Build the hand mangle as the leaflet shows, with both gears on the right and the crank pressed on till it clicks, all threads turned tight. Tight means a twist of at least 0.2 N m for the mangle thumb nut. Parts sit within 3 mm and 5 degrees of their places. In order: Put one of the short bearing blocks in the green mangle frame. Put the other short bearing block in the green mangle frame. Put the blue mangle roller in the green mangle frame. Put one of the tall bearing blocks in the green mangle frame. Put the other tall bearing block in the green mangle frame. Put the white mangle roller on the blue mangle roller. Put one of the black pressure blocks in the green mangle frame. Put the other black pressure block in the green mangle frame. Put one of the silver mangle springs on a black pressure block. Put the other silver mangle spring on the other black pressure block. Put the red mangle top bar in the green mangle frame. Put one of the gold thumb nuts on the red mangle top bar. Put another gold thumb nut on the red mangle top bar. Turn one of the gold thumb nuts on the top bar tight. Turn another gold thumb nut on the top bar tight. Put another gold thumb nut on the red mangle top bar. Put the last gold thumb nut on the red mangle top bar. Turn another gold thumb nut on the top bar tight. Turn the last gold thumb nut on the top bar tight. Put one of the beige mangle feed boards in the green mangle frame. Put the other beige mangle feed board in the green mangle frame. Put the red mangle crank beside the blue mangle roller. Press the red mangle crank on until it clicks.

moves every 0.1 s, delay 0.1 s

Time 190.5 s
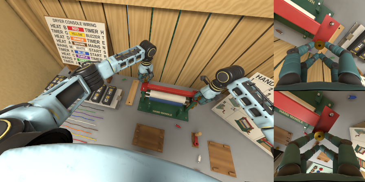C557 R592631321500600500600500507021t518481631i519518631m481507629r481494629e613584248 L514631362500600499400500492021t518519631i519482631m481493632r481505632e455573313

R491500500500548500500t500497500i500503500m500503500r500497500e492509503 L506501498501549499500t500503500i500497500m500497500r500503500
R495500500500526500500t500495500i500505500m500505500r500495500 L503501498501526500500t500505500i500495500m500495499r500505499
R498501499 L501500499501509500500t500508500i500493500m500485499r500516499
R499501499500499500500t500499500i500502500m500505500r500495500 L499500499500499500500t500504500m500487499
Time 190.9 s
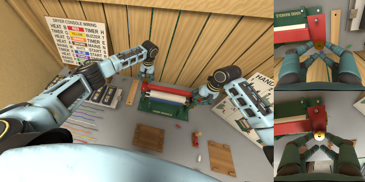C557 R590631321499600500594501465030t518477631i519523631m481511629r481490629e612586248 L516631362500600500406500535031t518524631i519477631m481488631r481511632e457572313

R503501498500477499500t500501500i500499500m500508501r500490501 L495501500500477500500t500499500i500500499
R507500498500454499500i500499500m500509502r500490502 L492501500500454500500t500496500i500503500
R510500499500437500500r500492502 L489501499500436500500t500497500m500498500e491505500
R511500501500430500500m500505501r500495501 L489500497500430500500
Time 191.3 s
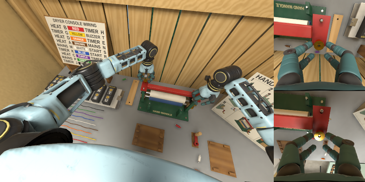C557 R592631321500600500600500507028t518478631i519522631m481519630r481481630e613584248 L514631362500600500400500493030t518523631i519476631m481478631r481522631e455574313

R510500503500429501500m500503501 L489500495500429500500
R509501505500428500500 L490500493500429500500
R507501507500428500500 L491501491500428500500
R506500509500428500500t500504500i500495500m500496500r500504500 L492501490500428500500t500495500i500505500m500505500r500495500
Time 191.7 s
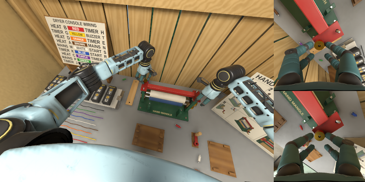C557 R595631322500600499560500580028t518478631i519522631m481522631r481478631e615580249 L511631360500600500440500420029t518522631i519477631m481478631r481523631e451577312

R504500510501429500500 L495501489500428500500t500497499i500505499m500504499r500495499e494512495
R501500510500433501500t500504500 L497501489499433500500t500496500i500504500m500504500r500496500e496511495
R500500506500453500500t500501500i500496499m500496499r500503499 L499501491499453500500t500498499i500504498m500503499r500497499
R499500502500481500500t500504498i500491496m500492497r500507497 L499500496500481500500t500495499i500509497m500507498r500493498
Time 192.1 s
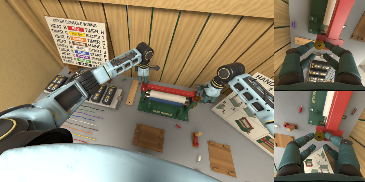C557 R596631326500600499487501599023t518481631i519520632m481518631r481482631e615578252 L510631357500600500513499401023t518519631i519480631m481482631r481518631e449581310

R499500496500517500500t500507497i500487495m500489496r500510496 L500500502500517500500t500492497i500513495m500511496r500489496
R499500491500545500500e502502493 L500500506500546500500t500494498i500510496m500507497r500492497
R498500489500563500500t500508498i500487496m500493498r500507498 L502500508500563500500t500494498i500510497m500504499r500496499
R496500488500569500500 L503500509500569500500t500493498i500511497m500502500r500498499
